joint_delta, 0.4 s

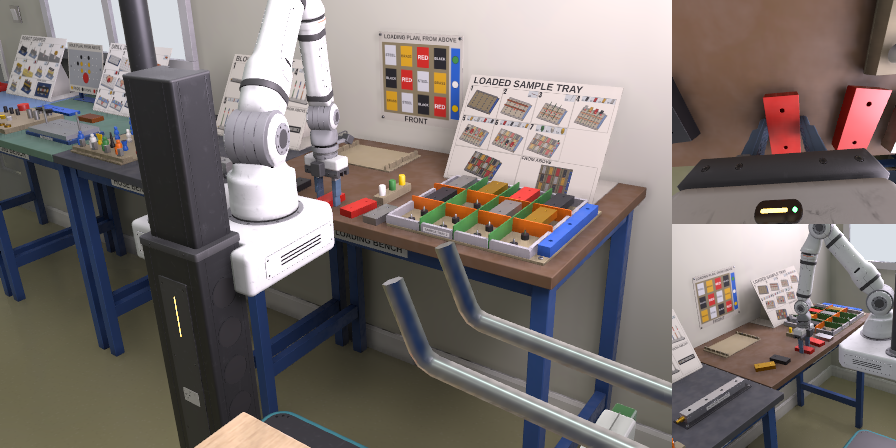R joints -17 34 137 -1 9 19, 397 99 13, 0 0 -100, -2 -100 0, 43. Torso joints 555. Base. Camera -914 -978 673, 71 58 -40, 61 -79 -6

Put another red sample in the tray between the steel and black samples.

R501490502500509499489 B500500500
